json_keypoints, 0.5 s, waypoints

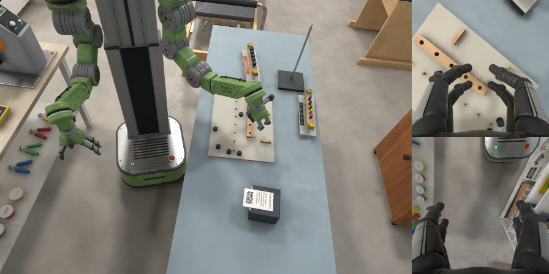R 421 -263 63, 0 0 -100, 0 100 0, 126, tips 18 -74 147, 18 74 147, -18 74 147, -18 -74 147. L 397 525 85, -13 32 -94, 93 36 0, 30, tips 18 22 147, 18 -23 147, -18 -23 147, -18 23 147. Base. Camera 1172 75 1143, -56 15 -82, 19 98 5
{"right": {"points": [421.3, -263.1, 183.0, 421.3, -336.2, 63.0, 421.5, -190.1, 63.0], "thumb": [18.4, -73.9, 146.7], "index": [18.4, 73.7, 146.7], "middle": [-18.4, 73.7, 146.7], "ring": [-18.4, -73.7, 146.7]}, "left": {"points": [412.6, 485.7, 197.0, 420.6, 533.4, 84.5, 374.3, 515.7, 84.6], "thumb": [18.5, 22.5, 146.9], "index": [18.4, -23.1, 146.7], "middle": [-18.4, -23.0, 146.6], "ring": [-18.4, 22.6, 146.5]}, "base": [0.0, 0.0, 0.000]}

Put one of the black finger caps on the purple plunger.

{"right": {"points": [421.4, -264.2, 182.5, 421.3, -337.1, 62.4, 421.4, -191.0, 62.5], "index": [18.4, 73.6, 146.7], "middle": [-18.4, 73.6, 146.7], "ring": [-18.4, -73.6, 146.7]}, "left": {"points": [412.9, 484.5, 197.7, 420.8, 532.3, 85.2, 374.5, 514.7, 85.3], "middle": [-18.4, -23.1, 146.5], "ring": [-18.4, 22.5, 146.5]}, "base": [-105.9, -29.5, 0.000]}
